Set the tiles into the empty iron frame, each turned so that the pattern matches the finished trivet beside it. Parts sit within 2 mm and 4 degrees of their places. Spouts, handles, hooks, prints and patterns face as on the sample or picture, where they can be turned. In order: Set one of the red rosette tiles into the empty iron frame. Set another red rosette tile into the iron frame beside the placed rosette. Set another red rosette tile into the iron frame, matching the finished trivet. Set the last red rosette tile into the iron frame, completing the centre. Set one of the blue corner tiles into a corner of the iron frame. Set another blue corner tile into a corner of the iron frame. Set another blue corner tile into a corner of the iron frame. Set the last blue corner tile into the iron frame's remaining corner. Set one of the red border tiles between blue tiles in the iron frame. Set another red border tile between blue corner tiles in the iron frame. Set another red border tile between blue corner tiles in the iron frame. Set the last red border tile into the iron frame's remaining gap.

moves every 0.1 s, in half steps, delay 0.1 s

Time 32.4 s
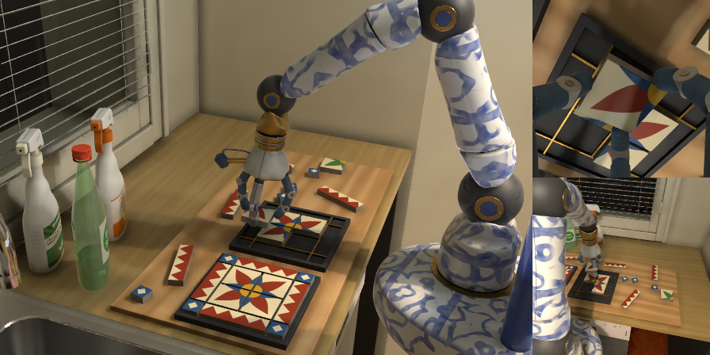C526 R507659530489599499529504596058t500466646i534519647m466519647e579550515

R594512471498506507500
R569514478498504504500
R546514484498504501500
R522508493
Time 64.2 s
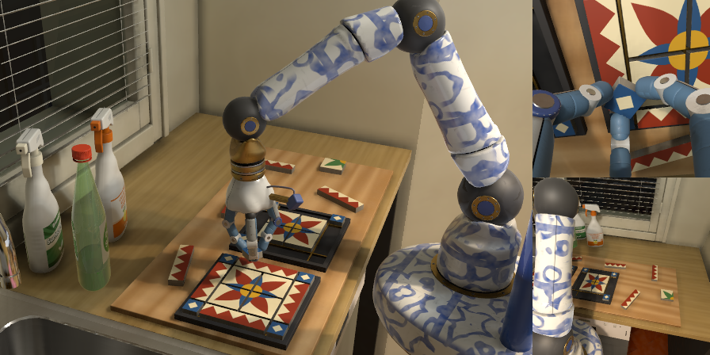C526 R505658501510599500423508436025t500483646i520510646m480510646e567555520

R615510544501426489500
R601514540503436490500
R575518530502452493500
R552518520502468496500
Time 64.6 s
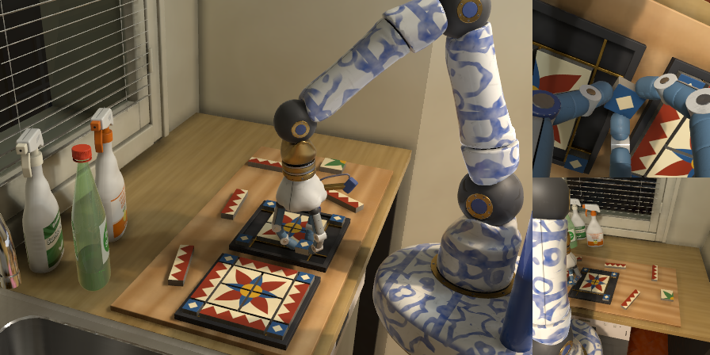C526 R526661510514599506460511409025t500483646i520510646m480510646e581549517

R526512510502484496500
hold
hold
hold
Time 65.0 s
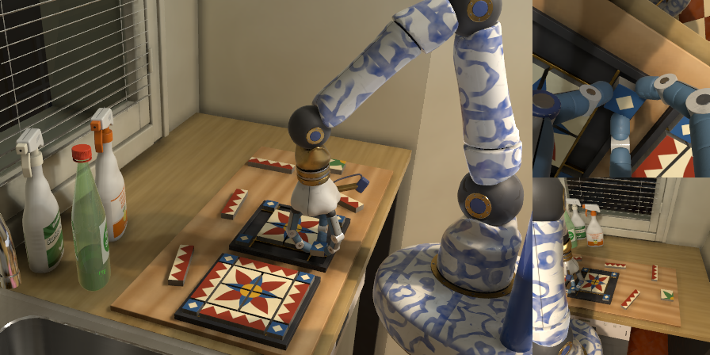C526 R530663511515599508467513406025t500483646i520510646m480510646e583549516

R498506501500498497500i493498498m507498497
R498514501501496494500
R498518501
R500516500
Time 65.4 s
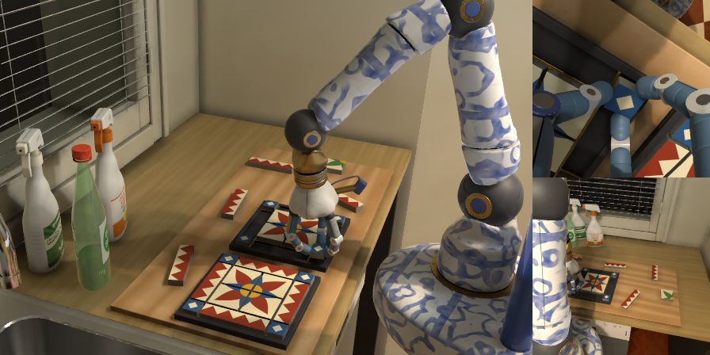C526 R529665512517598509469514406025t500483646i521511646m481510646e579550518

R500510500498500504500
R497506500496500508500
R502504499492500519500
R506506501488502527500
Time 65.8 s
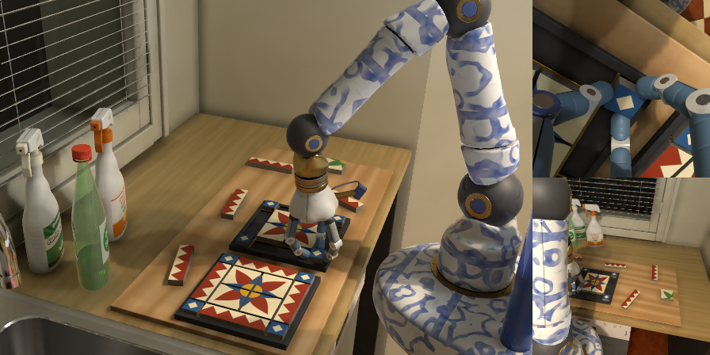C526 R529667511511599506468509406025t500483646i520511646m481510646e582549517

R507504502491502520500
hold
R498502501i494498498
hold
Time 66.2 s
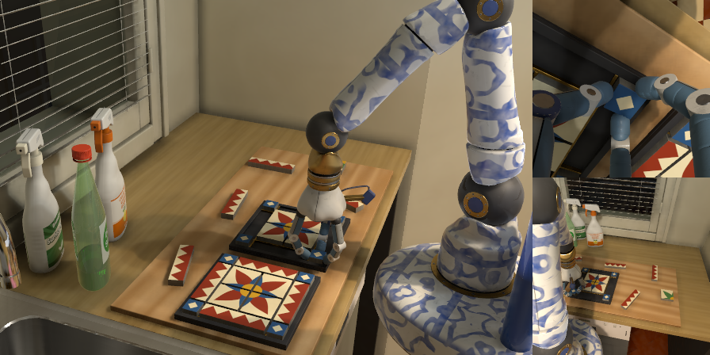C526 R530667511502600501467502406025t500483646i520511646m480510646e587548515

Ri495499498m506499498
R501500502t500501500i498499500m502500500
Rt500499500i501500500m499500500
Rt500498500i501500500m499500500
Rt500497500i502501500m498501500
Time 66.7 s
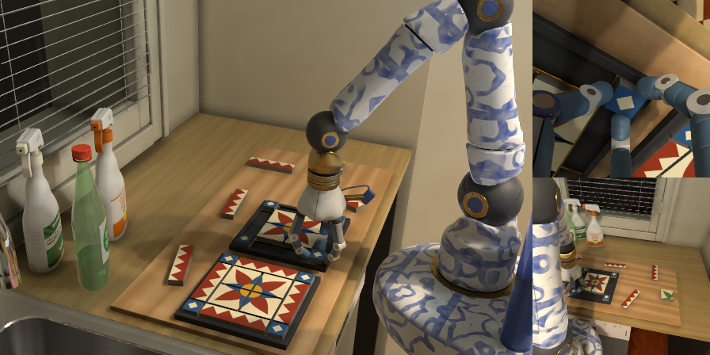C526 R530667512502600501467502406027t500483646i521511646m479511647e587548515

Rt500497500i503501500
Rt500493500i505503500m496503499
Rt500493501i506504501m497503500
R500494500t500494501i506504501m498502500
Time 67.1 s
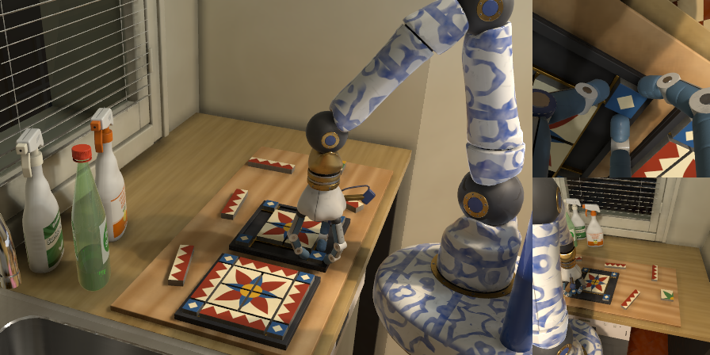C526 R530667512502600501467502406034t500477646i524513646m477512646e587548515

R500484500t500496501i505504501
R501476507500502500500t500498500i501501500
R498470520500508500500i497499500
R495470545500520500500i496498500
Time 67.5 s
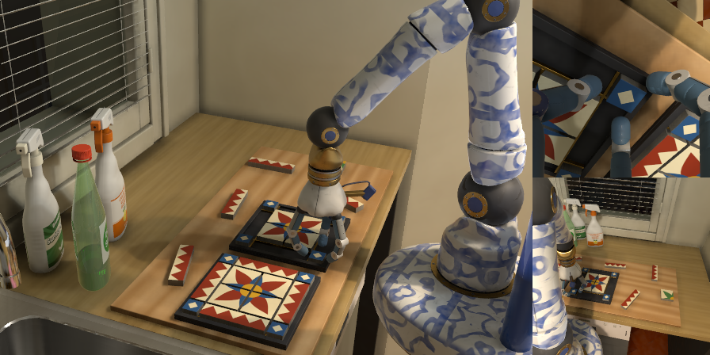C526 R530664513502600501466502406042t500473647i528516647m475514646e590547512

R492472573500532500500
R487482600500544500500
R483492621500554500500
R483498633500560500500
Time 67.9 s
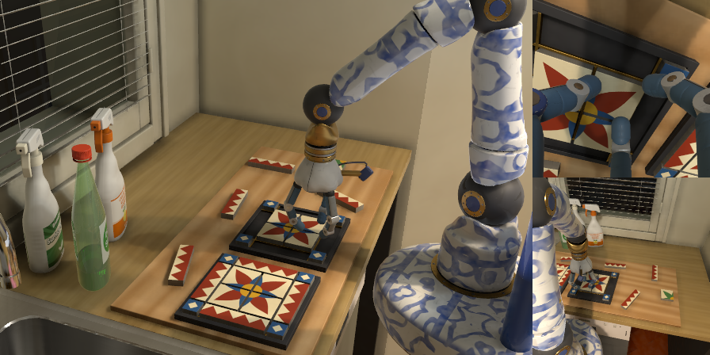C526 R527659529502600500443501418040t500472646i525514647m475514646e589548517

R485500635501562502500
R485500635501562502500
R482500635501560502500e476526573
R482500635503560500500
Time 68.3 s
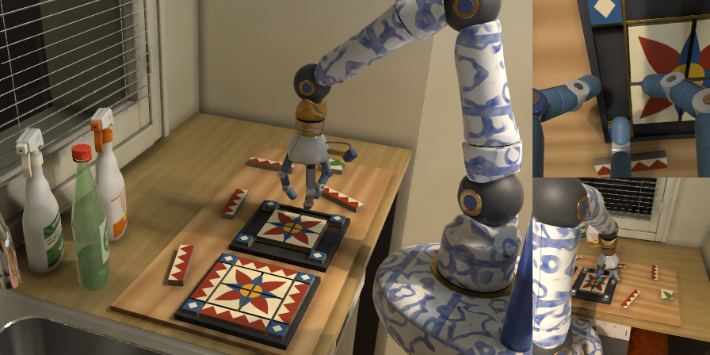C526 R524659557502600498413501451040t500472646i524514647m475514646e584552532

R483500636503562500500
R482502635503562500500
R482506635504562502500
R484512625504556502500
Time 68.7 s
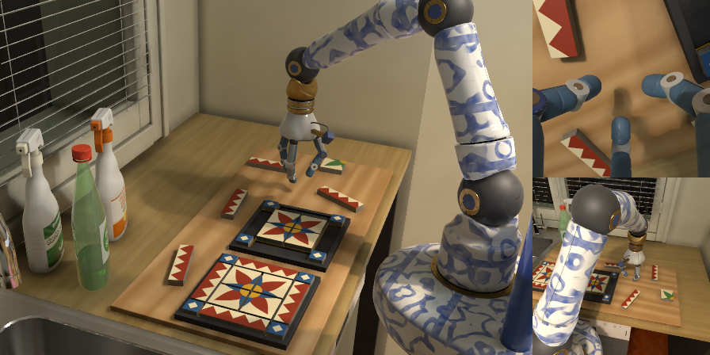C526 R520659582501600498401501488040t500472646i524514647m475514646e579558543

R484518612501550502500
R487522587501540502500
R490526562503528500500
R493518533504516502500
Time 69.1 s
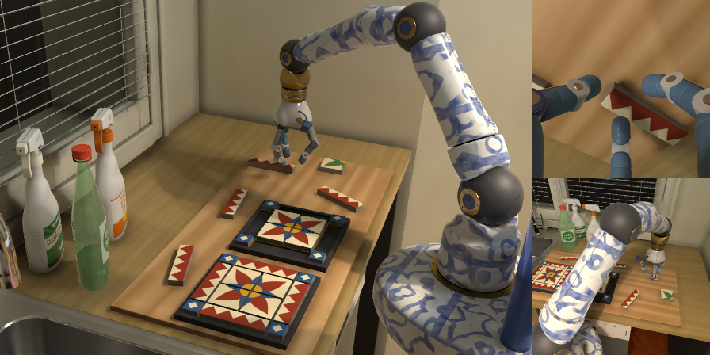C526 R517663607501600498404501527040t500472646i524514647m475514646e571571557

R497508512
hold
hold
R497502500500500500500
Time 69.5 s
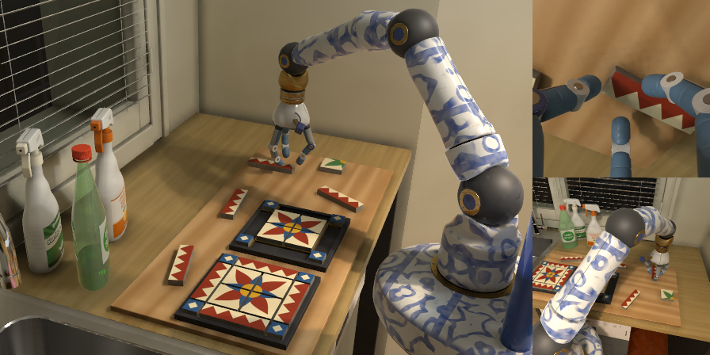C526 R516665610500600500405500532040t500472646i524514647m475514646e571572558

R499508498
R500516500
R500520500
R500520500t500502500i497499500m502499500
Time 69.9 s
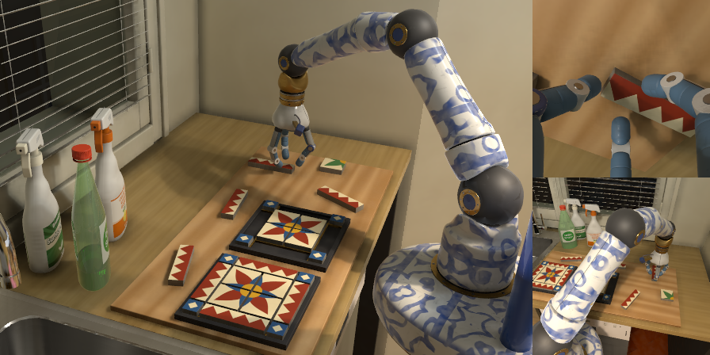C526 R516667610500600499405500532040t500472646i524514647m475514646e570573558

R500514500t500505500i496497500m504498500
R500508500i496497500
Rt500505500i496497500m504498500
Rt500505500i495498500m504498500
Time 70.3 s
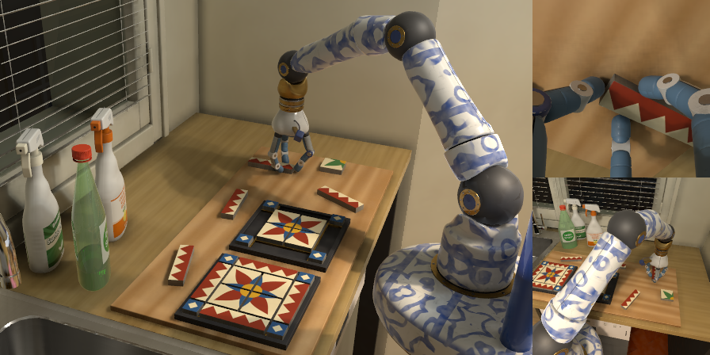C526 R516670610500600499405500532032t500477646i521512647m478512646e570573559

Rt500505500i499500500m500501500
Rt500502499i496498498m504498498
Rt500504497i491495495m508496496
Rt500506496i487493493m513493494
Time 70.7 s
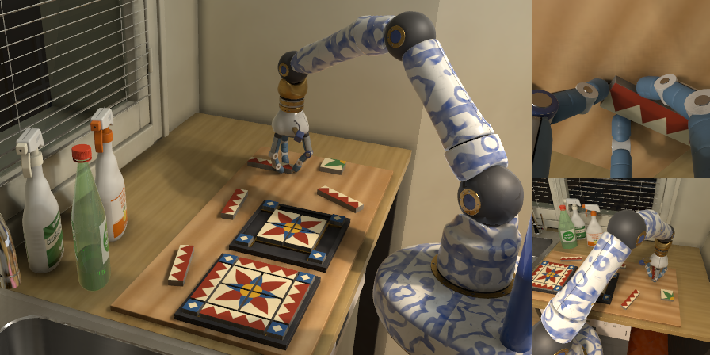C526 R516670610500600499405500532029t500480647i520511647m479512646e570573559

Ri488494495m512494495
hold
hold
R500484500
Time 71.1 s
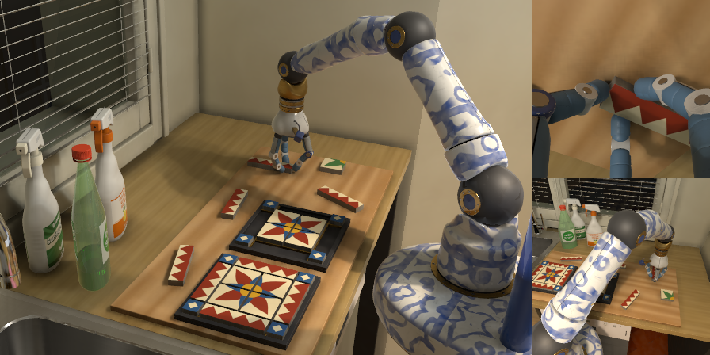C526 R516670610500600499405500532026t500480645i519510646m480511646e570573559

R500466497i489496495
R504450489502494499500
R508446475502486499500
R514450453503470500500
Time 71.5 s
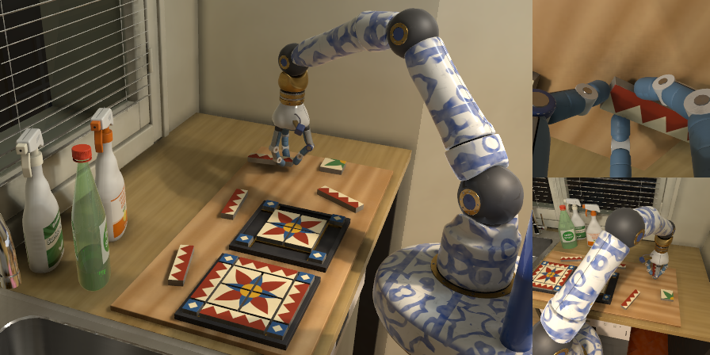C526 R517664609500600500405500530026t500481645i519510646m480511646e571571557

R522460431504456499500
R529476408507442499500
R535490393507434499500
R537498386506430501500
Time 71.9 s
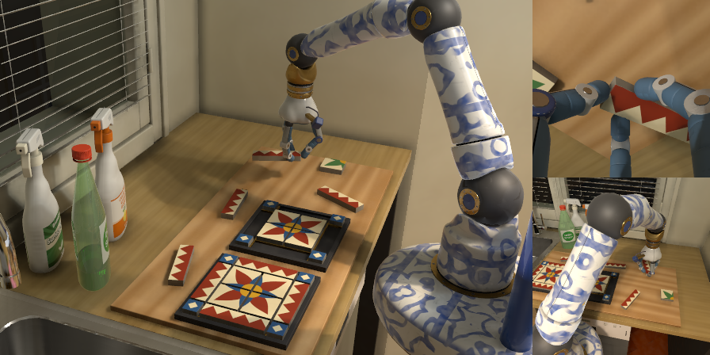C526 R521656596500600504400500500026t500481645i519510646m480511646e578560546

R537500386506430501500
R537500386506428501500i488496495m512496495
R537500386505428503500
R538502388504428505500
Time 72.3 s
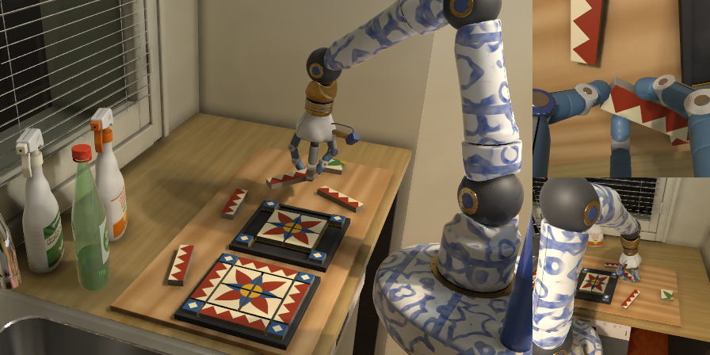C526 R530656569495599509417500445026t500481645i519510646m480511646e592548523

R538506390504430505500
R533514400502436503500
R527520412501446504500
R520522435498460504500
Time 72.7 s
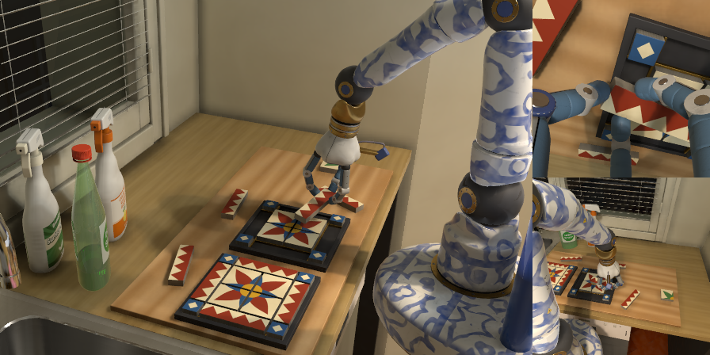C526 R537658547487599508452501412026t500481645i519510646m480511646e600546504

R513520459498474501500
R505514481498486501500
Rt500504499i487496495m513496495
hold
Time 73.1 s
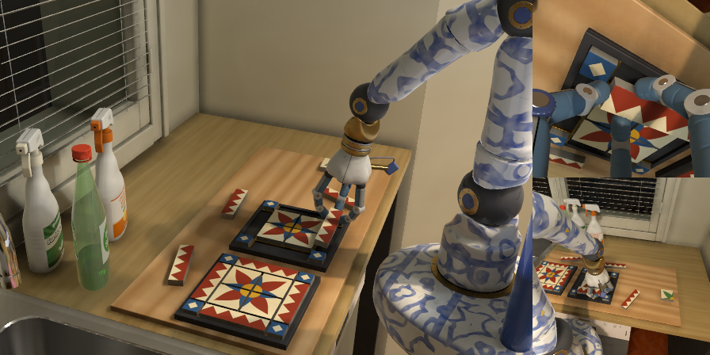C526 R540662539484599505468500405026t500481645i519510646m480511646e601546502

hold
R499506498499502498500
R499512498500502497500
R500516500
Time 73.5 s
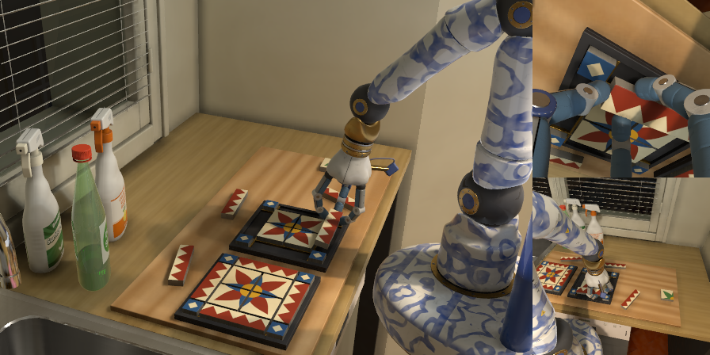C526 R540662539484599505467500405026t500481645i519511646m480511646e600546502

R500514500
R502510496
R503504495
R502502496504502499500
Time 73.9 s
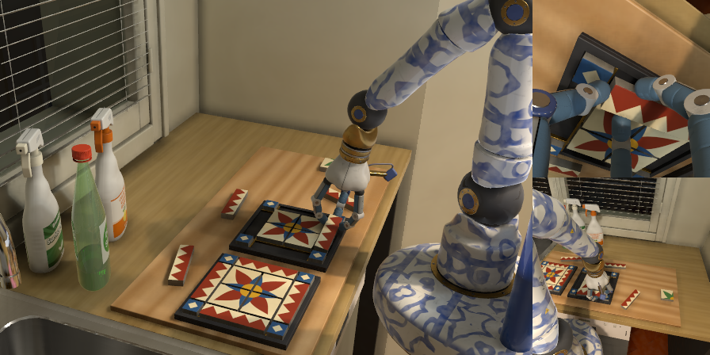C526 R540665539485599505467500406026t500481645i519511646m480511646e599546505

R500504497510502497500
R499506498512502496500
R500504500509502495500t500503499i486496494
hold
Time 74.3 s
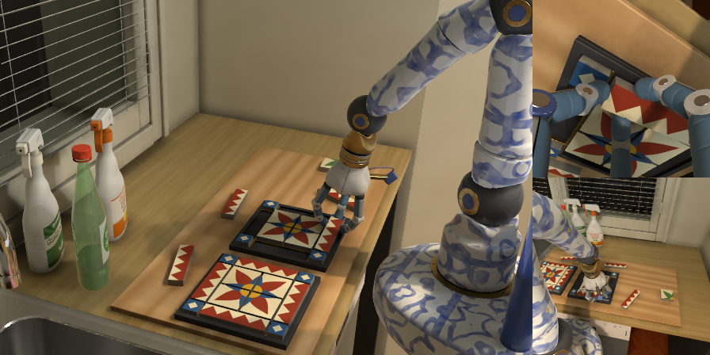C526 R540666538488598512466507406026t500481645i519511646m480511646e598546505

Ri487497494
R500502500m513497495
hold
hold
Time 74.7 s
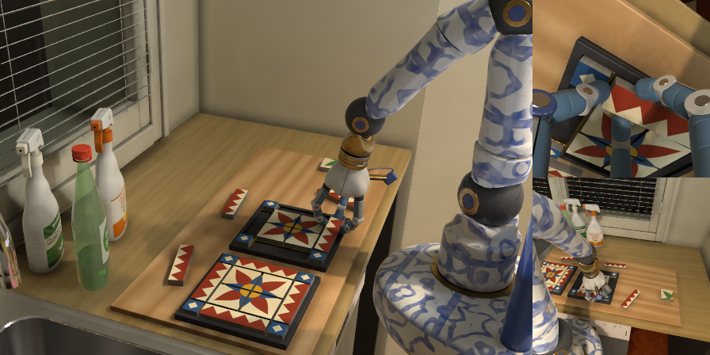C526 R540666538489598514466509407026t500481645i519511646m480511646e598546505

R500502503501500502500t500502499i490497496m510497496
Rt500501500i497499499m503499499
R498500501t500499500i501500500m499500500
Rt500498500i501501500
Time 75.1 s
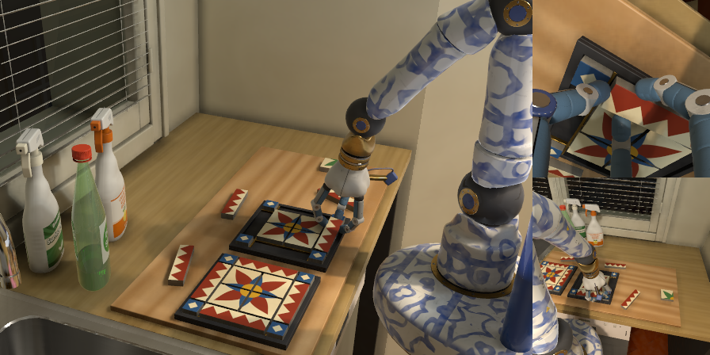C526 R540666539488598514465509407027t500481645i520511646m479512646e598546504

Rt500497500i501501500m499501500
Rt500497500i501501500m498501500
Rt500496500i502501500m497502500
R501494502i502501500m497502500
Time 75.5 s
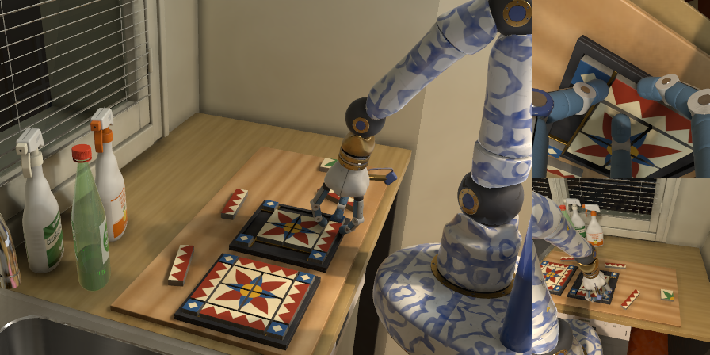C526 R540666539488598514465509407031t500478645i521512646m478512646e598546505

R501484502m497502500
R494474505499500498500t500498501i501501500m499501500
R483468511t500497501i501501500
R466474525498498497500i501501500
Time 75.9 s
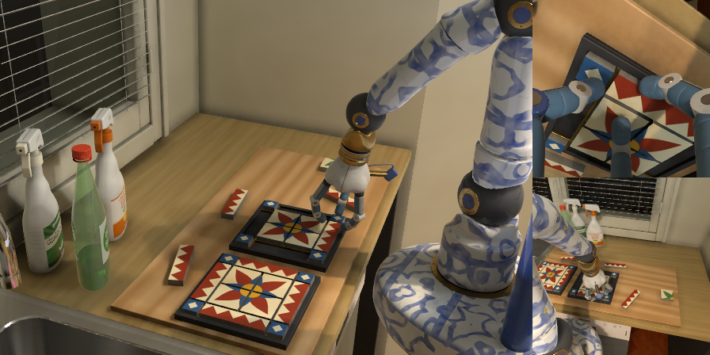C526 R539662539488598514466509407037t500475646i523513646m476514646e600546502

R446484538495496497500
R426494551493496495500i501500500
R412498563493494495500t500499500
R404498566493494495500e437534619
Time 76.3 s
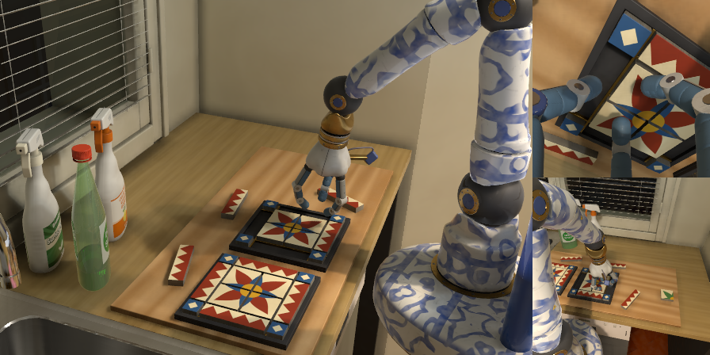C526 R527659548491599509468506405039t500473646i524514646m476514646e590548520

R401500568493494495500e433544612
R402502570493494495500
R403506567495494494500
R410508564495494494500
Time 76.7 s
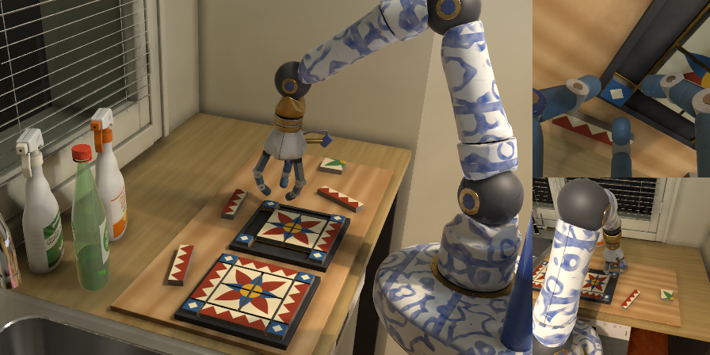C526 R508659560496600504473503404039t500472646i524514646m476514646e579556538

R420510556496494495500
R438516541498496497500
R457526526499498498500
R476522514
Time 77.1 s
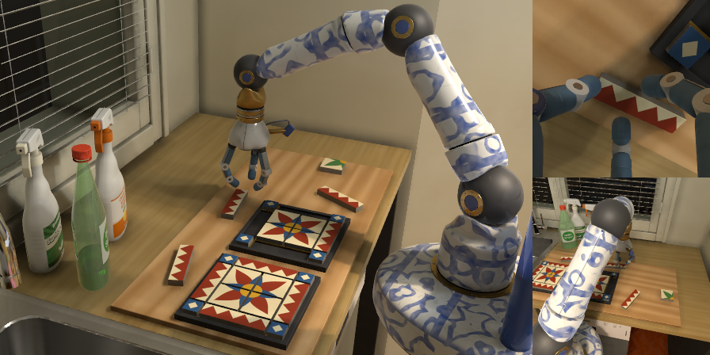C526 R491662572501600500476500403039t500472646i524514646m476514646e563572552

hold
R500500500
hold
R500500500
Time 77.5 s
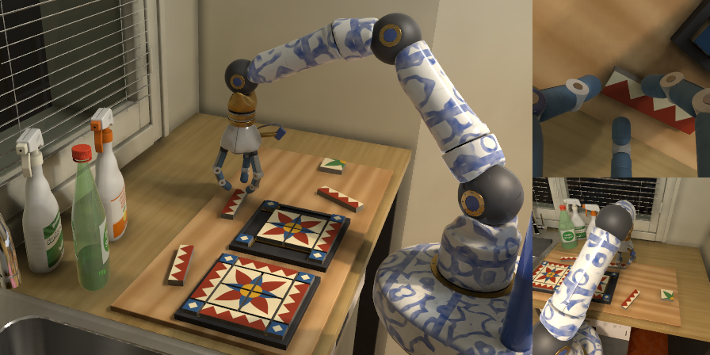C526 R489665574501600500476500403039t500472646i524514646m476514646e562573552

R500506500
R500514500
R500518500
R500518500
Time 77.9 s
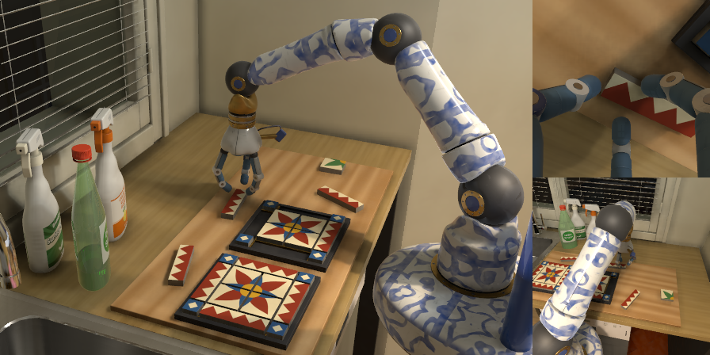C526 R489666574500600500476500403039t500472646i524514646m476514646e561573552

R502514499t500504500i496498500m503498500
R502510499
R500506500
Rt500504500i496498500m503498500
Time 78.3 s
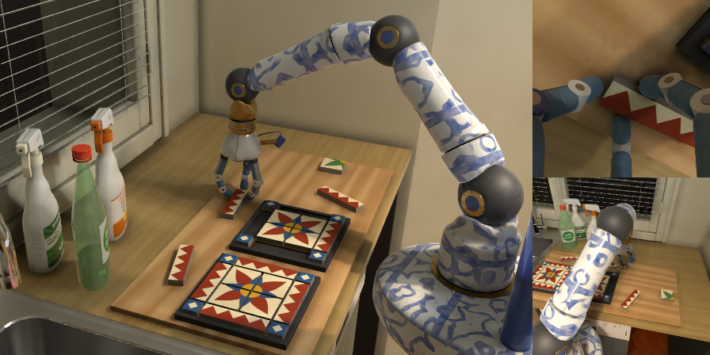C526 R489669574500600500476500403035t500475646i522512646m477513646e561574553

Rt500504500i496498500m503498500
Ri501500500m499501500
Rt500501500i498499499m502499500
Rt500503498i493496497m506497497
